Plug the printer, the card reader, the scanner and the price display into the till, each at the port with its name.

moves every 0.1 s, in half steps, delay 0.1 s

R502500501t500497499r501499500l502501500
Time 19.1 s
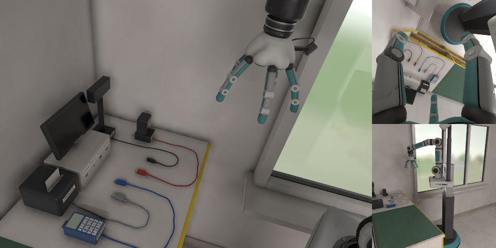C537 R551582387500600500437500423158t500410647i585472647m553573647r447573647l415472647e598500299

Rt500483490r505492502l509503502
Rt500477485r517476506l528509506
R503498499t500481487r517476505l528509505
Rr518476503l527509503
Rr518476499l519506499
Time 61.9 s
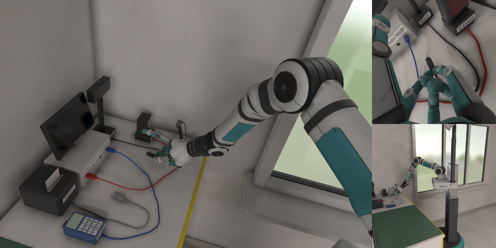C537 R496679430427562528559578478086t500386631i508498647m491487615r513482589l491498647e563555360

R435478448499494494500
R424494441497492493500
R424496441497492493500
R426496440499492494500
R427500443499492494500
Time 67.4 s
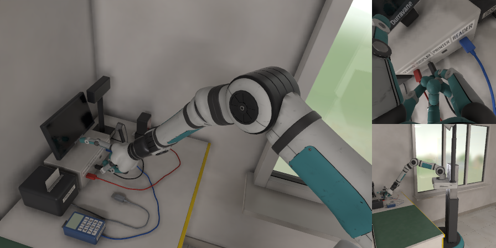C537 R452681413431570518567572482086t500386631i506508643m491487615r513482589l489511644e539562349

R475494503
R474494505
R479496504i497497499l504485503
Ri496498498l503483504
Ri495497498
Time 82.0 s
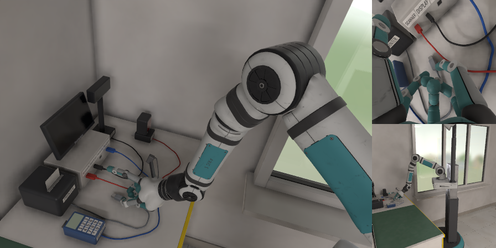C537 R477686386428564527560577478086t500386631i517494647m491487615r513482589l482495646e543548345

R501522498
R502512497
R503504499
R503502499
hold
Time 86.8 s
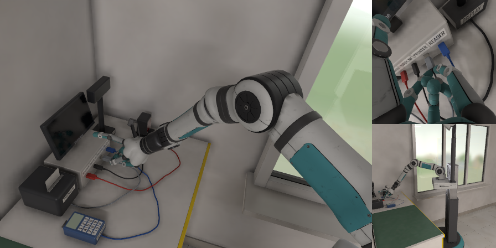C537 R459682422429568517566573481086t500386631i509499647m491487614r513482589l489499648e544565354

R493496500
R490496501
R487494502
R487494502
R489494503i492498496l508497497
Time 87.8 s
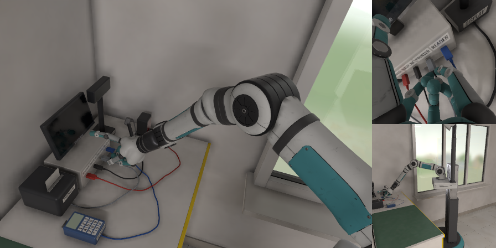C537 R457682423429568518566573482086t500386631i509502646m491487614r513482589l489503647e543566353

R492496502
R489496503
R485494502
R482494503
R479494504
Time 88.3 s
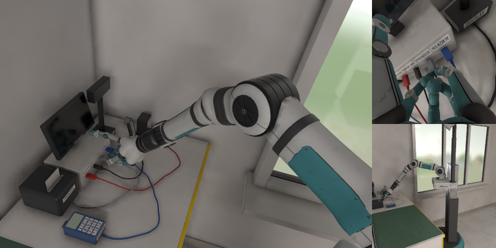C537 R456681423429568518566573482086t500386631i509503646m491487614r513482589l489504647e543567353

R482496503
R483494501
hold
hold
R497500498
R506504494
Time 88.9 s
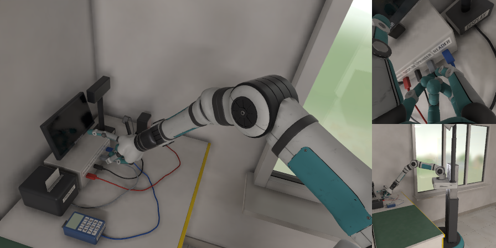C537 R455681424429569518566573481086t500386631i510505645m491487614r513482589l489506646e542567353

R511506493
R511504493
R507502493i492499496l505498498
hold
R503498495i492501496
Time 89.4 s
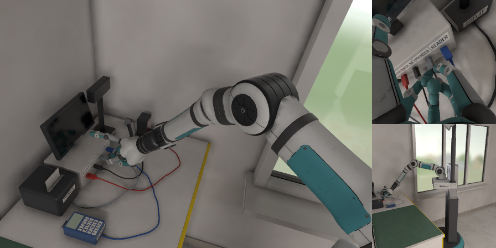C537 R457682423429568518566573482086t500386631i510497647m491487614r513482589l490498648e543566353

Ri492500496l504500498
Ri506498500l494498500
hold
Ri506499500
Ri506499500l495498500
Ri503499500
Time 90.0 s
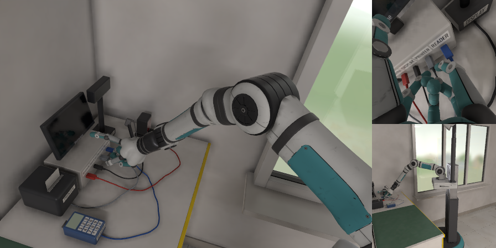C537 R457682422429568518566573482086t500386631i516495647m491487614r513482589l484496647e543566353

Rl498499499
hold
Ri499500500
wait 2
R509476496
R520452494
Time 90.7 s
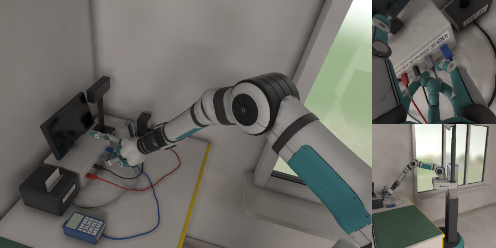C537 R457682422429568518566573482086t500386631i517494647m491487614r513482589l482495646e543566353

R539432491
R556428485
R567428483
R572432479
R571436480
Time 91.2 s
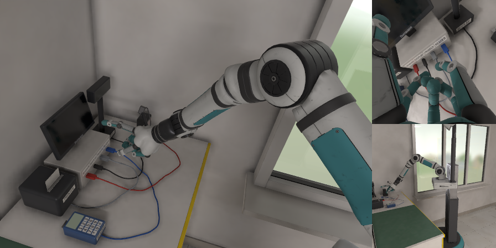C537 R472663418429568518565574482086t500386631i517494647m491487614r513482589l482495646e553544349

R563444482
R546458486
R531472491
R518484494
R511490497
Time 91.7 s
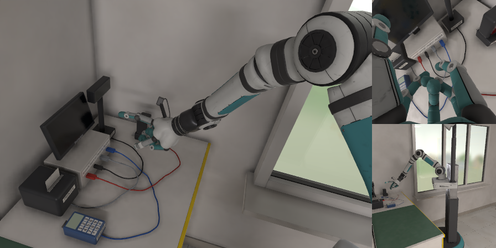C537 R483653416429568518565573482086t500386631i517494647m491487614r513482589l482495646e559534345

R507494497
hold
hold
hold
Rt500527514i533490500m517524523r484523541l468489501
Rt500550515i540487500m540556531r456561558l461487500
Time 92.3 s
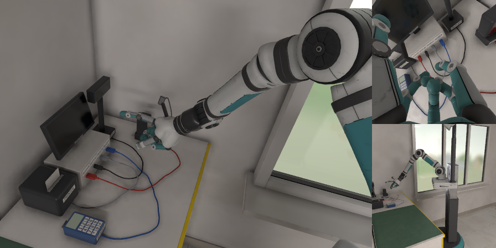C537 R484652415429568518566573482077t500392635i523493648m493492621r512484596l477493647e560533345

Rt500542512m541556525r453564551l466489500
Rt500519503i523492499m530540511l476492499
Rt500501500i517494499m520527502r477531503l483494499
Rt500494499i515495499m514519500r485521499l485495499
Rt500492499i514496499m511515499r488516499l487495499
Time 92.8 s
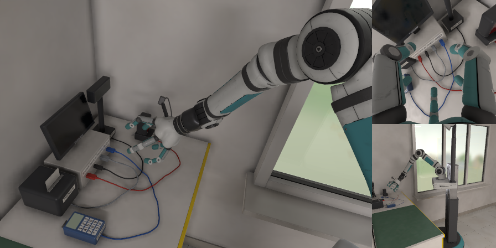C537 R484652415429568518566573482115t500430647i563479647m537551647r463550647l436480647e560533345

Rt500490500i512496499m509512499r491512499l488496499
Rt500489501i512496500m508510500r493510500l489496500
Rt500490500i511497500r493509500l491497500
Rt500494500i507498500m504506500l493498500
Ri504499500m503505500r497504500l495498500
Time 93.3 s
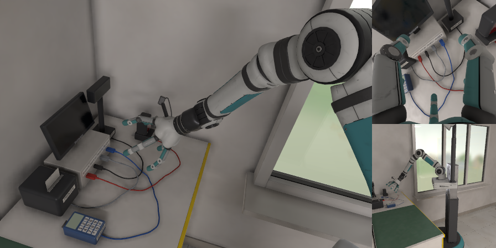C537 R484652415429568518566573482158t500413647i584473647m551570647r449571646l417473647e560533345

Rt500499501m502503500l497499500
Rt500497500
hold
hold
hold
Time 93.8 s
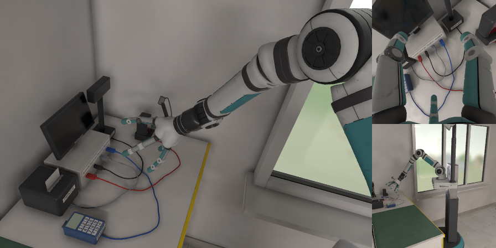C537 R484652415429568518566573482158t500410647i586472647m553573647r447573646l414472646e560533345

hold
hold
hold
hold
hold
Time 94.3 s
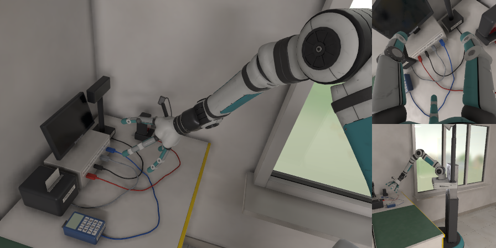C537 R484652415429568518566573482158t500410647i586472647m553573647r447573646l414472646e560533345

done
